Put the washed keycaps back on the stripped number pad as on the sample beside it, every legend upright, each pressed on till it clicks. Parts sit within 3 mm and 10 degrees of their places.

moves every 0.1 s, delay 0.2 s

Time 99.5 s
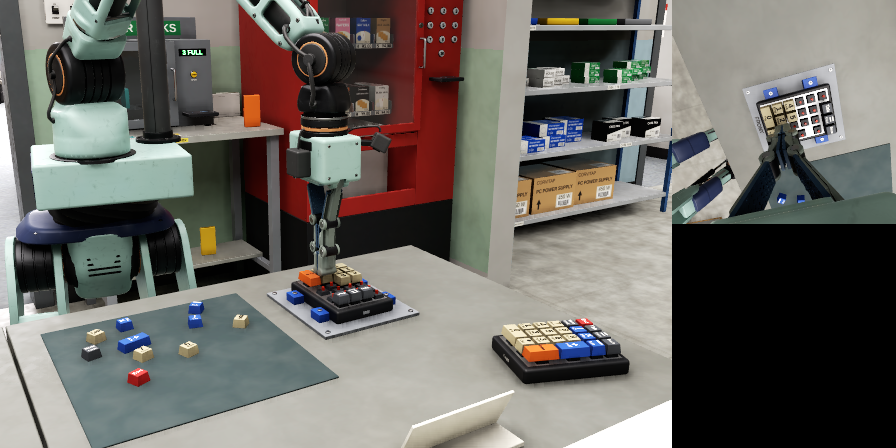C516 R496581483500600500553500415000e434459515

R500502500
R500501500
hold
hold
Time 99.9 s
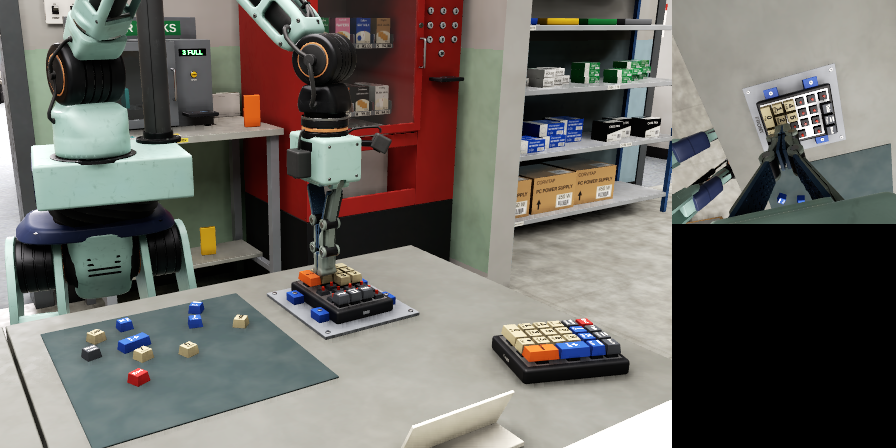C516 R496581483500600500553500415000e434459515

R500495500500500500506
R499489499500499500516
R493490494500494500500
R485495488500488500500
R477498481500480500500
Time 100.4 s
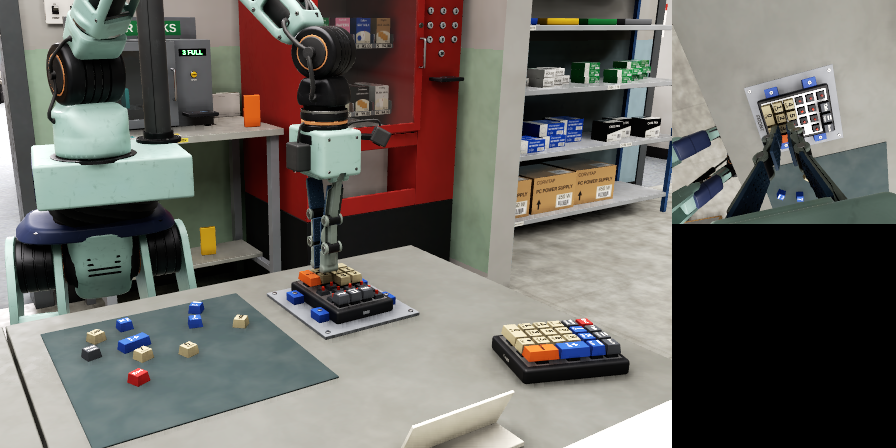C516 R496578483500600500555500416018e433458515

R470498476500472500500
R464502472501468500500
R462507470501467500500
R465515473500470500500
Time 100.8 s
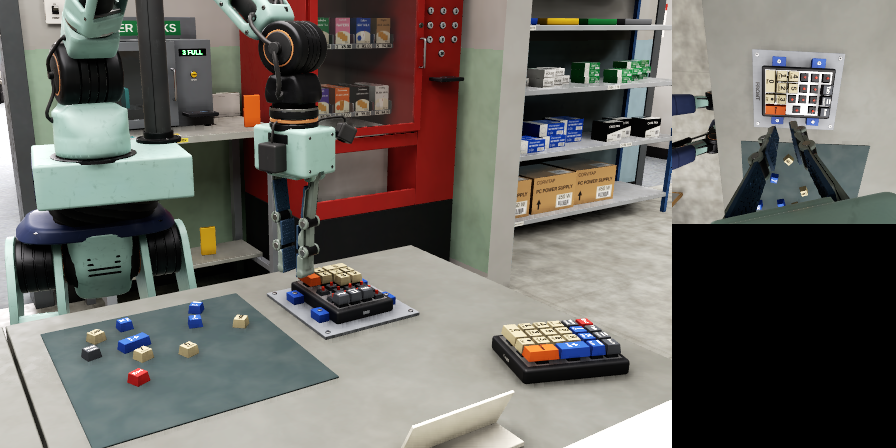C516 R485577474500600500580500440022e426456511

R473520479500476500500
R483518486500483500500
R490511492500490500500
R496505497
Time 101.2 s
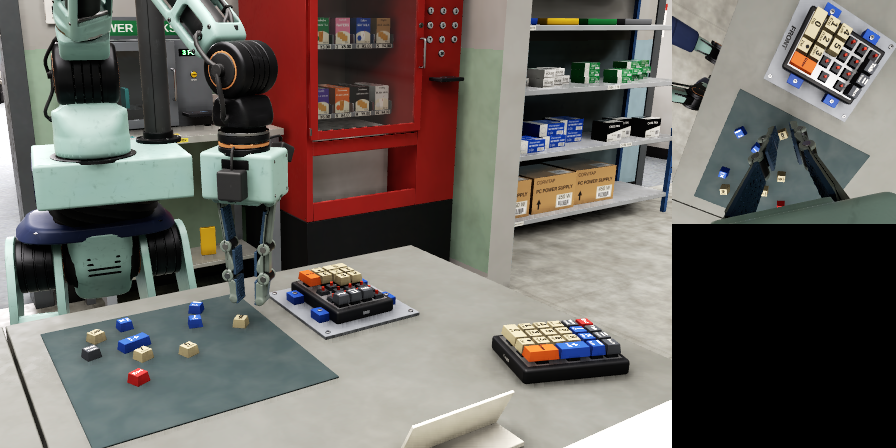C516 R471584463500600501597500477022e416459502

hold
hold
hold
hold
R500503499
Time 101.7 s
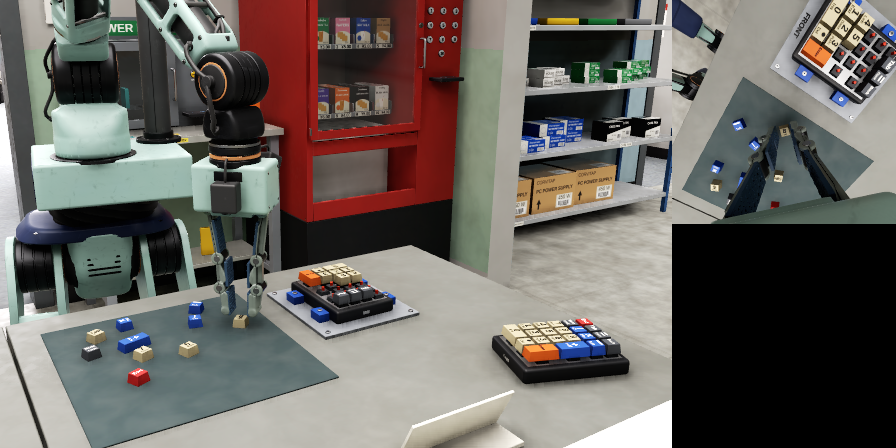C516 R470586461501600501599500483022e414461500

R500505498
R500506498
R500504499
R500503500
hold
